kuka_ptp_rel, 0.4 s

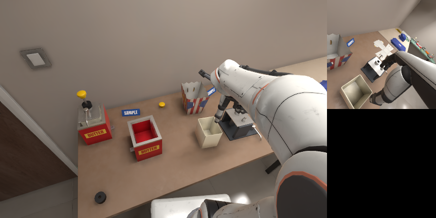R joints 11 -13 131 -55 51 61, 478 -174 1025, 0 0 -100, 49 -87 0, 108, tips 22 2 177, 34 131 178, 9 131 178, -14 57 94, -31 55 85. Torso joints 498. Base. Head -4 47. Camera 20 150 1565, 68 -5 -73, -7 -100 0

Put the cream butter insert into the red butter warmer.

PTP_REL {A1 -10.93, A2 9.05, A3 -2.14, A4 -8.36, A5 14.58, A6 25.04}
GRIP(108.1)
